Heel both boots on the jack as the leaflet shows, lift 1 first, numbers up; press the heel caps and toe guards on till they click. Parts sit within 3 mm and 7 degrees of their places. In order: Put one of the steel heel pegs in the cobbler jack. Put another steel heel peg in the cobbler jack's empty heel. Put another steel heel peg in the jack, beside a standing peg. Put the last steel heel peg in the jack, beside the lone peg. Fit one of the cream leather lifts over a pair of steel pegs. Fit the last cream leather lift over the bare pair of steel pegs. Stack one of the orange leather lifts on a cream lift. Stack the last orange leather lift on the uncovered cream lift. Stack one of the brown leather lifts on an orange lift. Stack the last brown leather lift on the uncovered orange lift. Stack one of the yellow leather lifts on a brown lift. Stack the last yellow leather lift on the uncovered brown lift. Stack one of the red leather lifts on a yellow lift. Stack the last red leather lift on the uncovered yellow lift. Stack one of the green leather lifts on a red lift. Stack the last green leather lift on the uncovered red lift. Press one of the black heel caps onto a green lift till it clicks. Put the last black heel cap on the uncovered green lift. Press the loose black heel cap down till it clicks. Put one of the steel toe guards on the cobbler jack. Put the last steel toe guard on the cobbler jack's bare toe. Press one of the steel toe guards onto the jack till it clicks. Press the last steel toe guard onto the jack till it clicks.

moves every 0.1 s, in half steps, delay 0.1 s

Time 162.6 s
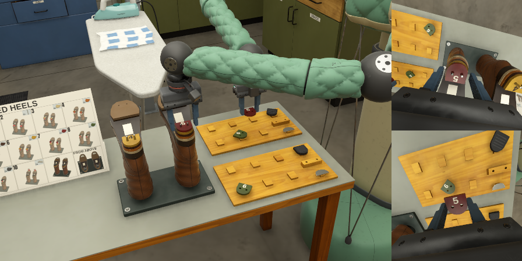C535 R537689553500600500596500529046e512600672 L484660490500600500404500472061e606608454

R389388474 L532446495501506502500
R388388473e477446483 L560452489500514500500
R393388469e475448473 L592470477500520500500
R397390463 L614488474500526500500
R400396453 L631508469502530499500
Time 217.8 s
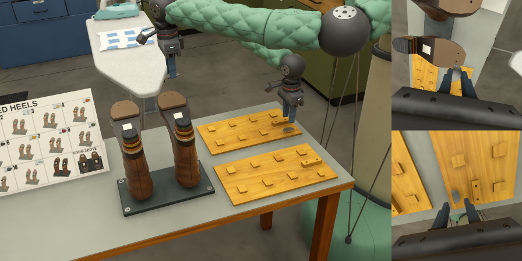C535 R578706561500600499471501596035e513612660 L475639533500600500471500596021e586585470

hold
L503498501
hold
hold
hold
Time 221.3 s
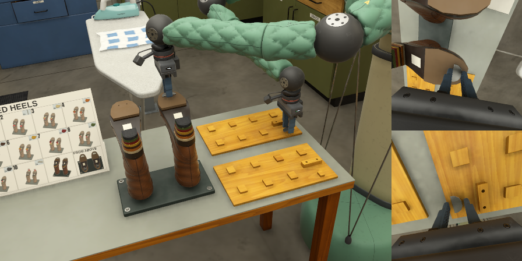C535 R579718560500600500471500596023e516617658 L471655531500600500471500596021e585591476

hold
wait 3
L504496501500500500510
L504496501500500500508
hold
hold
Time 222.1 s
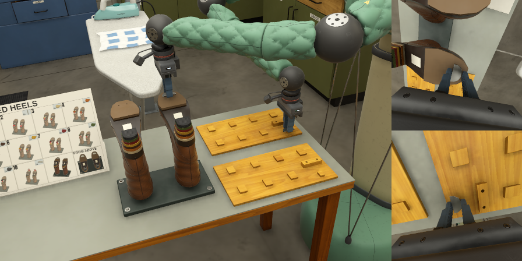C535 R579718560500600500471500596021e516617658 L471655531500600500471500596031e585591476

hold
L504492499
L504486499
L504484501
L503486501
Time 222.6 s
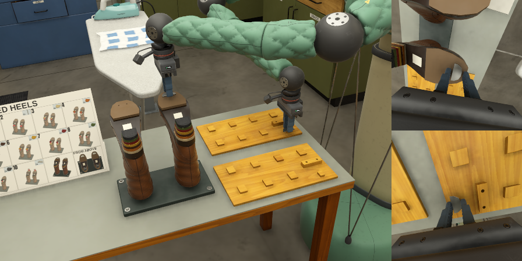C535 R579718560500600500471500596021e516617658 L471654531500600500471500596029e585591476

hold
hold
L504496501500500500484
hold
hold
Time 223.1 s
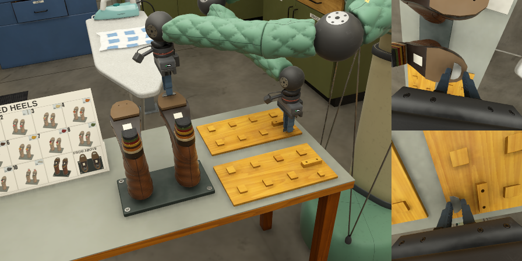C535 R579718560500600500471500596021e516617658 L471653532500600500471500596023e585590476

L504496499
hold
L504500499
L504504501
L504512501
L503516501
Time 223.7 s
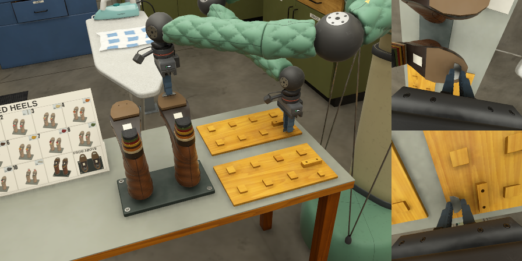C535 R579718560500600500471500596021e516617658 L471654531500600500471500596013e585590476

L502516499
L504522499
hold
hold
R500492500 L504514499
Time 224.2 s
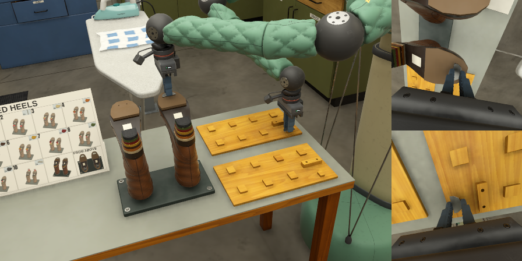C535 R579718560500600500471500596021e516617658 L471654531500600500471500596013e585591476

R499482498 L504502499
R495458498 L508472497
R485434495 L516434490
R462410488 L538396476
R440396481 L562386460501500502540
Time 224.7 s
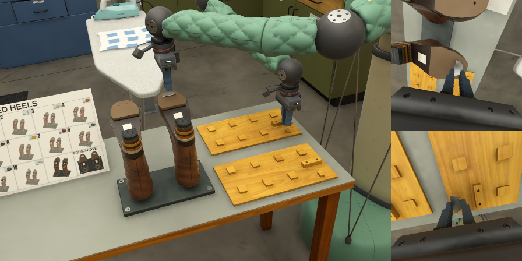C535 R575708560501600500471500596021e514614659 L472647530500600500471500596013e585588474

R419388476 L583394447500500500540e543476419
R405388473 L594412436500500500540
R397390469e474416516 L599446432501500497540
R398394471e477420513 L597474433501500497529
R394390470 L599492432
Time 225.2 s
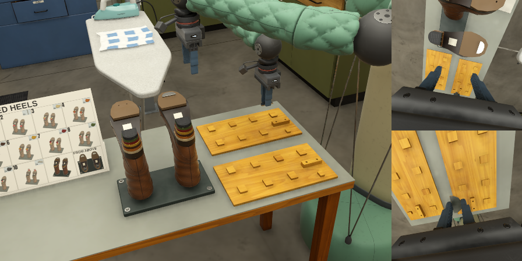C535 R552680553500600500471500596021e507594664 L494625515499600500471500596079e599582449

R398390471 L600498434
R401390472 L600498434
R401392472 L600498434
R398394471 L601498432
R398406471e488454483 L597498433
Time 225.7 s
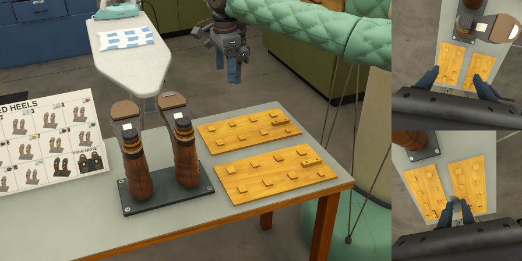C535 R525652545501600500471500596021e503577668 L519625498499600500471500596081e620584428

R398432471 L583498442
R398456471 L567500455
R396478472 L545500471
R396490472 L523500487
R399498473499500503500 L508498497
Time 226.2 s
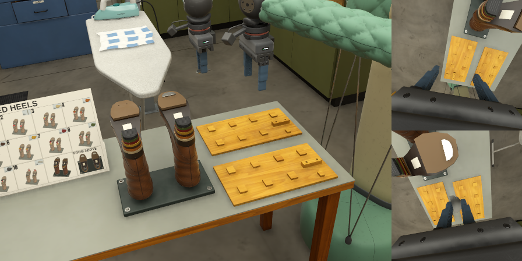C535 R497639538501600500471500596021e501569664 L535625487500600500471500596081e639584416

R399498473
R400498470e487498447
R401496468
R402496470
R402496470
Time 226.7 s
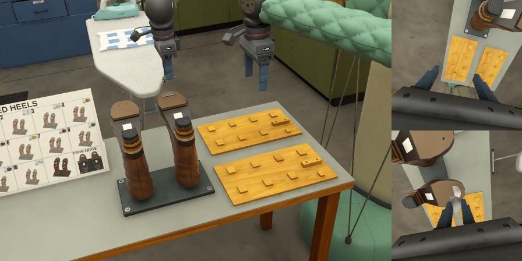C535 R470639530501600500471500596021e498568655 L536625486500600500471500596081e640585415

R398496471
R401498472
R400498470
R404496471
R416496475
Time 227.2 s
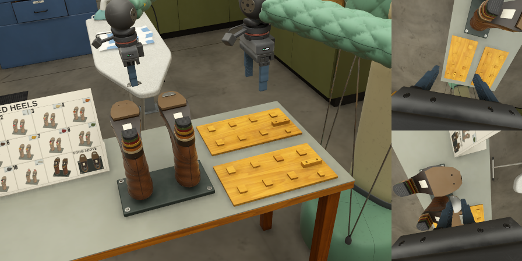C535 R443639523501600500471500596021e496569640 L535625486500600500471500596081e640584416

R433496480
R459496487
R481496494
hold
hold
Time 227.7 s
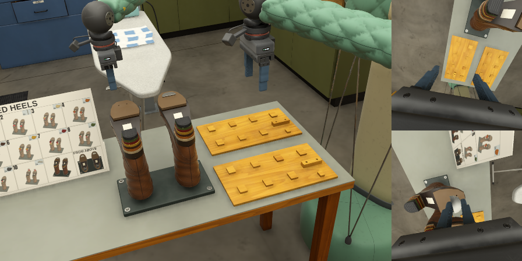C535 R430639519500600500471500596021e496569629 L536625486500600500471500596081e640584415

R504496499
L504498499
hold
hold
hold
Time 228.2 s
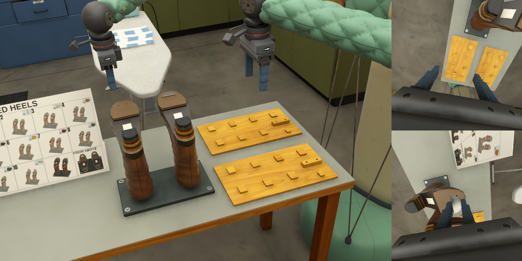C535 R430639519500600500471500596021e496569628 L536625486500600500471500596081e640584415

L503498501
hold
hold
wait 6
R507500502
R511508502
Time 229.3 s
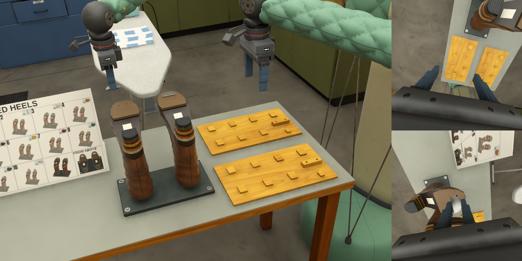C535 R430639519500600500471500596021e496569628 L536625486500600500471500596081e640585416

R521522505
R526534508
R524542506
R516546503
R511538500
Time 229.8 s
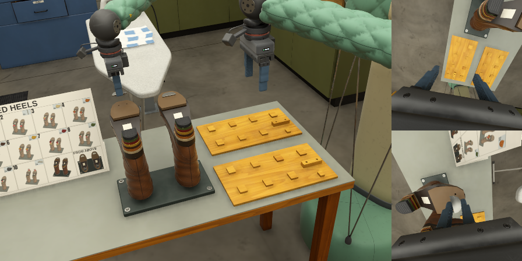C535 R434647520500600500471500596021e496572631 L536625486500600500471500596081e640585416

R506526498
R502516499
R504510501
R504504501
R504502501
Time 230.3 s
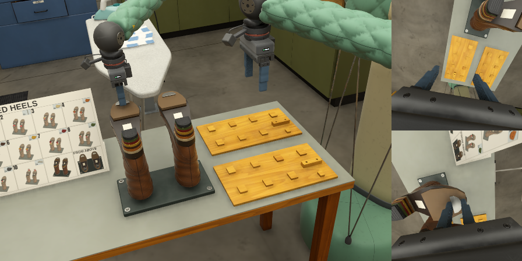C535 R435654520500600500471500596021e497575630 L536625486500600500471500596081e640585415

hold
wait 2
R504496499500500500510
R504496499500500500508
hold
R504496501
